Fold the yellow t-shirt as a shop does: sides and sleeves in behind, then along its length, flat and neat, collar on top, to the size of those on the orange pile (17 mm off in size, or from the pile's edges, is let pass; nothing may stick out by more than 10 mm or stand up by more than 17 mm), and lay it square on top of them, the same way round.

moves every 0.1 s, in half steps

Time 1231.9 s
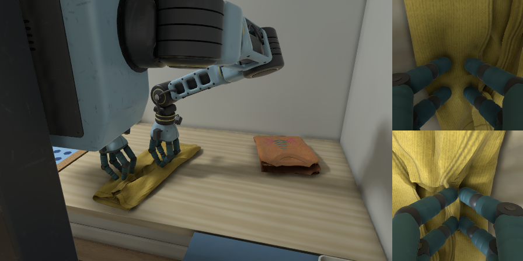C523 R474612451491600503589509456000t518493632i519508632m481506632r481496632e536525410 L444615435525596490588473462014t518515631i519485631m481485631r481515631e363527446

R510502496497500491500
R507502496497500491500
R507504496499500493500
R506506494499500493500
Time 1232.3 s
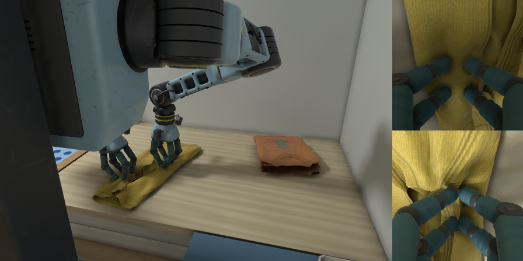C523 R475612450496600501590504456000t518493632i519509632m481506632r481496632e535525411 L444615435525596490588473462014t518515631i519485631m481485631r481515631e363527446

R506508494497500494500
R504508496
R503506497499500496500
hold
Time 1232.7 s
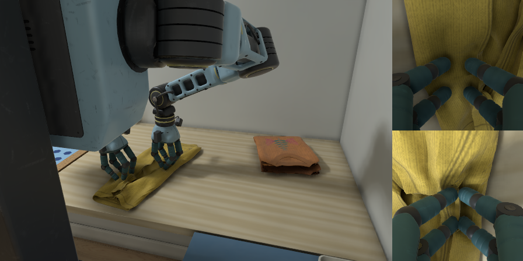C523 R476614450499600500590501455000t518493632i519509632m481506632r481496632e534525411 L444615435525596490588473462014t518515631i519485631m481485631r481515631e363527446

hold
hold
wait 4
R501502499
Rt500532478i500456463m500459465r500542463
